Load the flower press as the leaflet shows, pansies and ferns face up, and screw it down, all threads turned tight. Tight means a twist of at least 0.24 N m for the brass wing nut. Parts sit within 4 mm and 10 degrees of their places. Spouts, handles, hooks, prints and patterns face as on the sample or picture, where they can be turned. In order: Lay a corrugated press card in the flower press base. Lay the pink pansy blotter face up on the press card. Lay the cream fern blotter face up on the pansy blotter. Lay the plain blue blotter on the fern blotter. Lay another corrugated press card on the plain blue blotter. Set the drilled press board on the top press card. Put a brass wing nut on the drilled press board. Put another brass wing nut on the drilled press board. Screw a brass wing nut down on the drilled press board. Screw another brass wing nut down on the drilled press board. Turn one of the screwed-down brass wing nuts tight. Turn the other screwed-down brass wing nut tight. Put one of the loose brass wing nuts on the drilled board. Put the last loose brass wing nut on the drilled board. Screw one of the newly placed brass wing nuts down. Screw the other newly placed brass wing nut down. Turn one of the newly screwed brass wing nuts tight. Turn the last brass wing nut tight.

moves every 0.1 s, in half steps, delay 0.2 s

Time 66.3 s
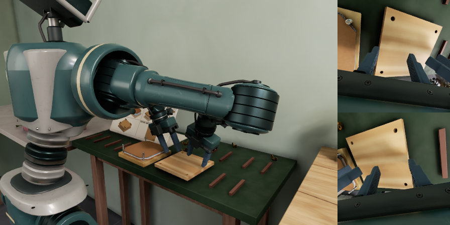C514 R521597452486593534569534436058e535527359 L503597473535593490569467435058e423557522

R499526501 L500526500
R499522501500502500500 L500520497
R499516501 L504516496
R496508504 L507508496
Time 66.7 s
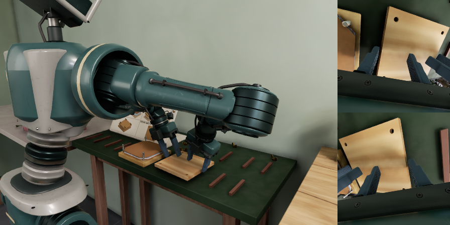C514 R521603452486593534569534436058e536529361 L503603473535593490568468434058e422559521

R495502506 L505502494
R493500507 L507500493
R492500509 L508500491
L508500491499500499500
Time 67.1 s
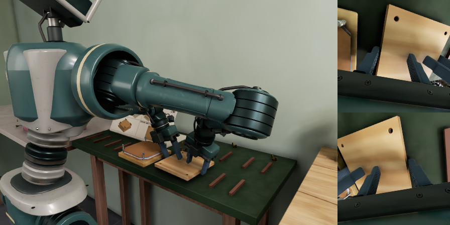C514 R521605453486593534568534435058e536530362 L504605472535593491568468434058e423560520

hold
R490498507
L505496491
R490494507 L505494491
R490480507 L505480491
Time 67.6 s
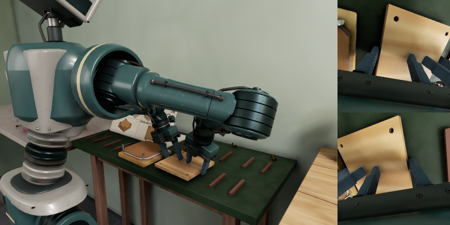C514 R521605453487594533568532435059e536531363 L504606472534594492569470434059e424560519

R492464506 L505462491
R490446507503498503500 L504444493
R486438512 L498436496
R466446528 L478444512
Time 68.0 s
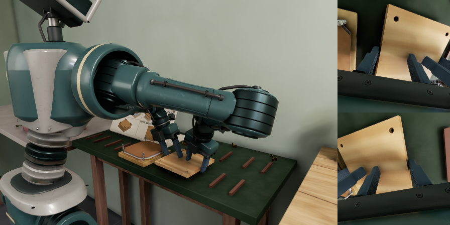C514 R520602453487594533568532435059e536530362 L504602472534594492569470434059e424558520

R442462544e518508545 L456460530
R427480558503498503500 L442478541
R420492562 L434490547497500497500
R416496564 L429496549
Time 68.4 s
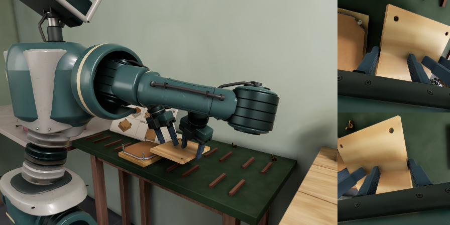C514 R515591457488594533569532435059e538529366 L498591476534594492569470434059e421555525

R414496565 L428496550
R416498564504496504500 L429498549498500496500
R419498563e499528600 L431498548
R427502558e493522595 L439502542497500497500
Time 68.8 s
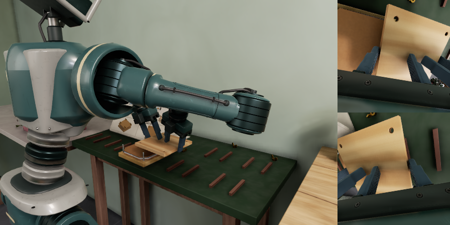C514 R499590469488594533569531435059e542536385 L482590489533594492569470435059e403554535

R437504550 L449506534
R452508537 L465508522
R464508527 L478508512
R479504516 L493504502
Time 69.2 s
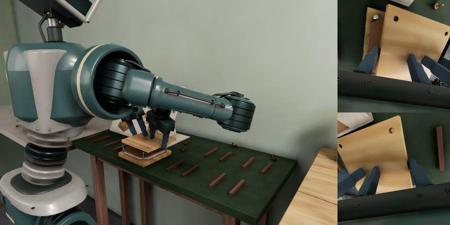C514 R485591481488594533570532436059e541542404 L468591499534594492570469436059e385553539

R488500510
L505498491
hold
R492498506 L505500491
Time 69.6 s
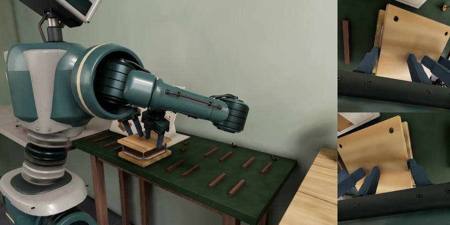C514 R481592483488594533570532436060e539544409 L464592502533594492570470436059e379552540

R490504505501498501500 L505504491494500495500
R490508505 L505510491
R492510506500500503500 L505512491494502495500e491502497
R492512506 L505512491
R492516506 L505516491
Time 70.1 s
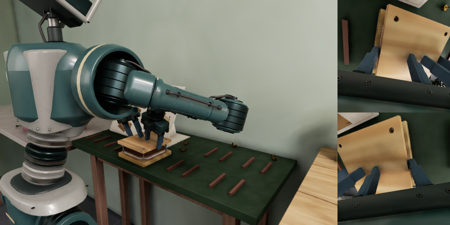C514 R481594483488594532570531436060e539544410 L464594502534594491570468436059e378553539

R492518506 L505518491
R492516506 L507516493
R492512506 L507514493
R492506506
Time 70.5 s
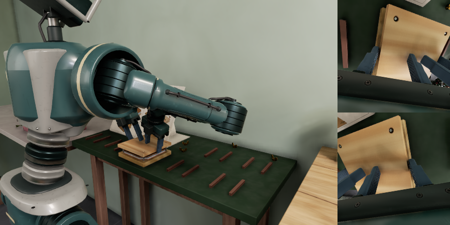C514 R481597483488594531570530435060e538546410 L464597502535593490570468436059e377554539

L507500490
hold
hold
R496498504 L505498494
R499500501 L503498497
